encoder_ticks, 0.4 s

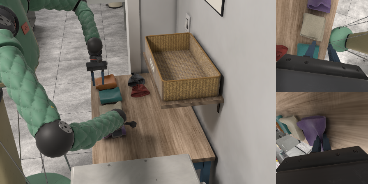R joints 51 59 -96 115 82 -38 39, 510 -170 809, -8 58 -81, 10 -80 -59, 9. L joints 59 57 -96 136 58 -59 -7, 451 113 940, 1 -38 -93, -100 -1 0, 40. Torso joints 855. Base. Camera 495 -1550 1871, 9 85 -52, 99 -12 -3
2631,2717,961,3361,2985,1620,2493,9,2720,2693,961,3594,2704,1376,1963,40,855,0,0,2048

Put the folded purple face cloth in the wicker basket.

2638,2734,982,3391,3021,1616,2487,6,2720,2694,961,3594,2703,1376,1964,40,855,0,0,2048
